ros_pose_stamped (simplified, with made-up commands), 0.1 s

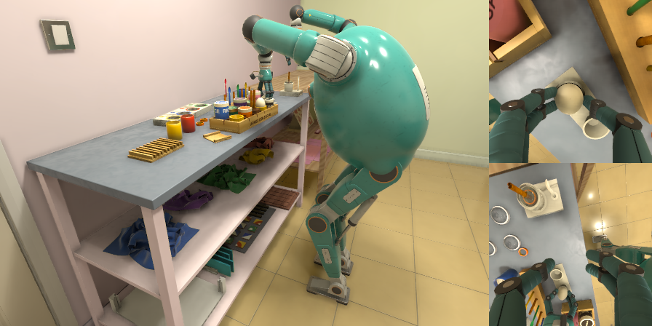R 372 -363 1043, 0 -1 -100, -99 17 0, 46, tips 0 -32 146, 12 31 147, -12 31 147. L 455 -150 882, 1 1 -100, 80 -60 0, 35, tips 0 26 145, 12 -27 147, -12 -25 146. Base. Camera -116 1144 1167, 43 -80 -41, -89 -46 -3
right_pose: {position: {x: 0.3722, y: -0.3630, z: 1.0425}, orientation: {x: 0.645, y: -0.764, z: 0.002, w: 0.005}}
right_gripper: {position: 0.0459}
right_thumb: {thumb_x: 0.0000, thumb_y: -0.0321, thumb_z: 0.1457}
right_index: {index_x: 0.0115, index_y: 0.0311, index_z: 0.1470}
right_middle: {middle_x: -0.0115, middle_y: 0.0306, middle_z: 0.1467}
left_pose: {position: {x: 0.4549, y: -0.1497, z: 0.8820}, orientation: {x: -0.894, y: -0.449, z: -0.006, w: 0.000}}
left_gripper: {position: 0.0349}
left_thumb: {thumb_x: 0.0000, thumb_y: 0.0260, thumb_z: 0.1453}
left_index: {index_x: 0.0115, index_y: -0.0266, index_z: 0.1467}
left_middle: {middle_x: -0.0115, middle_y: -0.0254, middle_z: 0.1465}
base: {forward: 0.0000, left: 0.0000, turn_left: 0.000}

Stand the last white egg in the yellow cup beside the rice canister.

right_pose: {position: {x: 0.3721, y: -0.3630, z: 1.0426}, orientation: {x: 0.645, y: -0.764, z: 0.002, w: 0.005}}
right_gripper: {position: 0.0461}
right_thumb: {thumb_x: 0.0000, thumb_y: -0.0320, thumb_z: 0.1457}
right_index: {index_x: 0.0115, index_y: 0.0313, index_z: 0.1470}
right_middle: {middle_x: -0.0115, middle_y: 0.0307, middle_z: 0.1466}
left_pose: {position: {x: 0.4548, y: -0.1497, z: 0.8961}, orientation: {x: -0.894, y: -0.449, z: -0.006, w: 0.000}}
left_gripper: {position: 0.0202}
left_thumb: {thumb_x: 0.0000, thumb_y: 0.0187, thumb_z: 0.1434}
left_index: {index_x: 0.0115, index_y: -0.0200, index_z: 0.1452}
left_middle: {middle_x: -0.0115, middle_y: -0.0204, middle_z: 0.1453}
